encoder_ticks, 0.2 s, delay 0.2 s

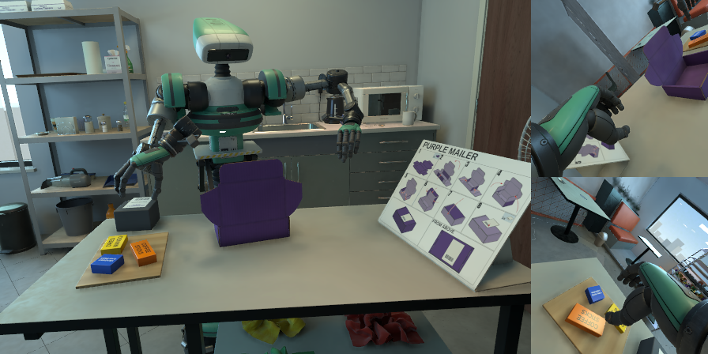R joints 43 22 -28 92 -24 -114 74, 560 -328 193, 9 -29 -95, 29 -91 31, 68, tips 15 5 125, 21 88 125, 4 89 125, -12 90 121, -28 91 109. L joints 48 101 -63 119 145 -16 -63, 457 320 212, 34 -24 -91, -75 52 -42, 32, tips 15 -24 124, 21 -70 125, 4 -70 125, -12 -71 121, -28 -73 109. Torso joints 284. Base. Camera 1504 -218 456, -94 24 -25, 26 96 -5
2540,2296,1727,3096,1780,746,2889,68,15,5,125,21,88,125,4,89,125,-12,90,121,-28,91,109,2599,3199,1335,3397,3703,1867,1331,32,15,-24,124,21,-70,125,4,-70,125,-12,-71,121,-28,-73,109,284,0,0,2048

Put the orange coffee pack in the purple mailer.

2540,2297,1728,3096,1781,747,2889,68,15,5,125,21,88,125,4,89,125,-12,90,122,-28,91,108,2596,3199,1339,3399,3699,1868,1337,32,15,-23,124,21,-70,125,4,-70,125,-12,-71,121,-28,-73,109,284,-5,-8,2048
